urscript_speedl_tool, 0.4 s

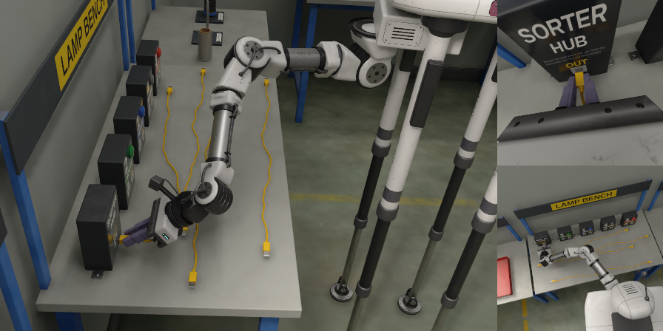R -215 851 844, -82 57 -1, -1 1 100, 15. Base. Camera 899, 3 60 80, 100 -6 0

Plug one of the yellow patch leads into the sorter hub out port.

speedl(in_tool([0.016, 0.000, 0.024, -0.01, 0.04, 0.00]), a=5)
rq_move(255)
set_base([-0.001, 0.000, 0.001])
